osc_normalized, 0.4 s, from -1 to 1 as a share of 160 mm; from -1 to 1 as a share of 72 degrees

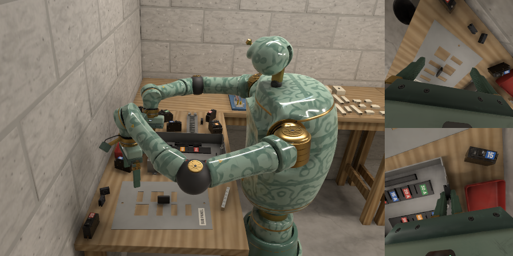R 536 -136 945, 1 24 -97, 100 -1 1, 11. L 561 169 1010, 0 0 -100, 43 -91 0, 110. Base. Camera 387 1053 1661, -2 -88 -47, -100 0 4

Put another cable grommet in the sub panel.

[0.001, 0.028, -0.057, 0.000, -0.006, 0.000, 1.00, 0.000, 0.000, 0.000, 0.000, 0.000, 0.000, -1.00, 0.000, 0.000, 0.000]
